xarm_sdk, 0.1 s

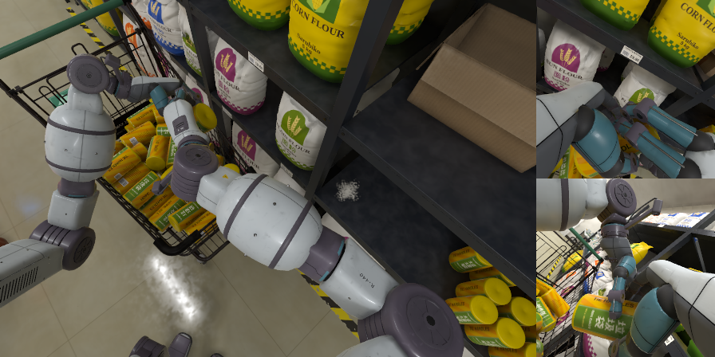R 683 144 1091, 58 21 -79, 48 69 54, 79, tips 21 8 153, 30 107 154, 6 107 154. L 698 160 1077, -18 -81 -56, -96 2 28, 52, tips 21 -22 153, 30 -93 155, 6 -94 154. Base. Camera 348 -226 1675, 42 19 -89, 44 -90 2
right.set_servo_cartesian([683.5, 144.2, 1090.7, 145.6, 17.5, 133.7])
right.set_gripper_position(563)
right.move_thumb(21.5, 8.2, 153.1)
right.move_index(29.7, 107.4, 154.4)
right.move_middle(5.8, 107.4, 154.4)
left.set_servo_cartesian([697.9, 159.6, 1076.8, 152.8, -51.4, -69.4])
left.set_gripper_position(368)
left.move_thumb(21.4, -21.9, 152.9)
left.move_index(29.9, -93.5, 154.8)
left.move_middle(5.8, -94.1, 154.4)
base.move(0.0, 0.0, 0.0)

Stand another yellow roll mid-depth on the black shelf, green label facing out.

right.set_servo_cartesian([691.8, 147.5, 1078.7, 145.5, 17.5, 133.7])
right.move_thumb(21.4, 8.5, 153.1)
right.move_index(29.7, 107.2, 154.4)
right.move_middle(5.8, 108.0, 154.4)
left.set_servo_cartesian([697.6, 159.9, 1077.0, 152.8, -51.4, -69.4])
left.set_gripper_position(263)
left.move_thumb(24.1, -44.6, 148.2)
left.move_index(29.7, -79.1, 152.4)
left.move_middle(5.9, -86.0, 152.4)
